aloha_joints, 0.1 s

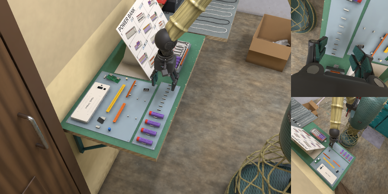R joints 150 8 9 114 -20 -39 -54, 672 -197 68, 0 -1 -100, 96 -27 1, 76. Torso joints 520. Camera 650 665 926, 8 -67 -74, -100 -9 -3
[2.621, 0.147, 0.164, 1.992, -0.351, -0.676, -0.945, 0.68, 0.520]

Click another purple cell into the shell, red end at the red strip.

[2.597, 0.091, 0.227, 1.957, -0.315, -0.683, -0.899, 0.68, 0.520]
